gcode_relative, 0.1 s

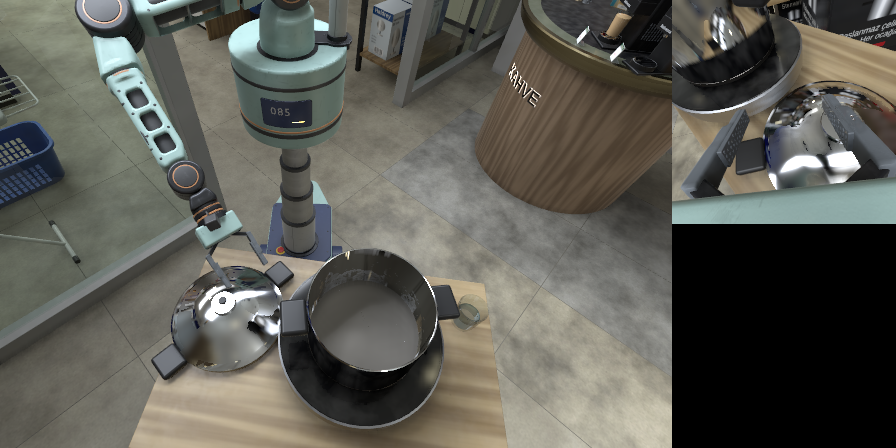R 651 -56 134, 66 55 -51, 65 -76 1, 80. Camera 1029 105 815, -60 5 -80, 1 100 5

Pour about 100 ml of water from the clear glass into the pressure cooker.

G91 G1 X9.8 Y-12.2 Z-3.0 A0.3 B-0.3 C-0.8 S80.0
